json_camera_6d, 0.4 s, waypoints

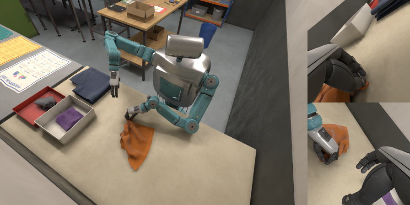R -240 -74 938, -7 64 76, -3 76 -64, 67, tips 15 6 124, 22 88 125, 4 88 126. L -163 104 1007, -33 63 71, 92 5 39, 0, tips 14 -42 122, 21 -57 125, 4 -56 124. Base. Camera 1684, 7 -61 -79
{"right": {"position": [-0.240, -0.074, 0.938], "rotation": [0.997, 0.069, 0.035, -0.030, 0.764, -0.644], "gripper": 0.067, "thumb": [0.015, 0.006, 0.124], "index": [0.022, 0.088, 0.125], "middle": [0.004, 0.088, 0.126]}, "left": {"position": [-0.163, 0.104, 1.007], "rotation": [-0.211, -0.779, 0.590, 0.920, 0.046, 0.389], "gripper": 0.000, "thumb": [0.014, -0.042, 0.122], "index": [0.021, -0.057, 0.125], "middle": [0.004, -0.056, 0.124]}, "base": [0.000, 0.000, 0.000]}

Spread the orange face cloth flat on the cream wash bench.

{"right": {"position": [-0.240, -0.073, 0.939], "rotation": [0.997, 0.070, 0.033, -0.033, 0.764, -0.644], "gripper": 0.067, "thumb": [0.015, 0.006, 0.124], "index": [0.022, 0.088, 0.125], "middle": [0.004, 0.088, 0.126]}, "left": {"position": [-0.162, 0.100, 1.006], "rotation": [-0.209, -0.783, 0.586, 0.929, 0.028, 0.370], "gripper": 0.008, "thumb": [0.015, -0.035, 0.124], "index": [0.021, -0.058, 0.125], "middle": [0.004, -0.058, 0.125]}, "base": [0.000, -0.001, 0.000]}
